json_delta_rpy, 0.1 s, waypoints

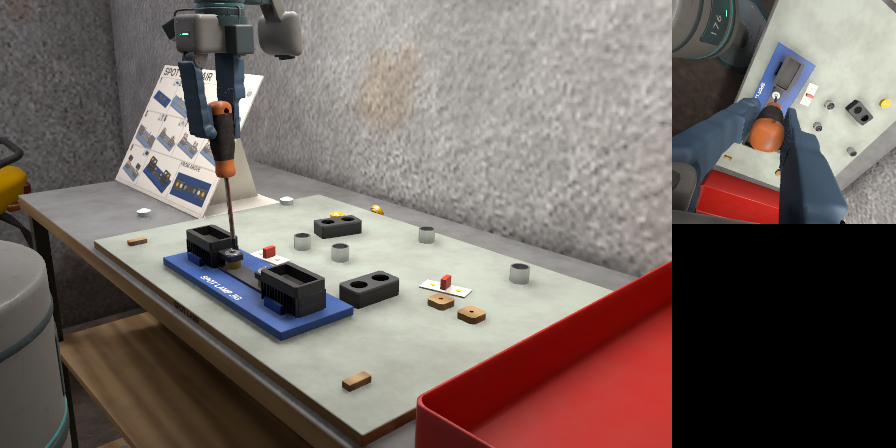R 409 -84 224, 0 -1 -100, 99 15 0, 31. Base. Camera -69 -811 362, 65 69 -30, 73 -68 0

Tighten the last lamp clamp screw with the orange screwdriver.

{"arm": {"position": {"x": 2.8, "y": -2.7, "z": -5.1}, "rotation": {"roll": 0.5, "pitch": -0.1, "yaw": -11.7}, "grip": 0.24}, "base": {"forward": 0.0, "left": -0.1, "turn_left": 0.0}}
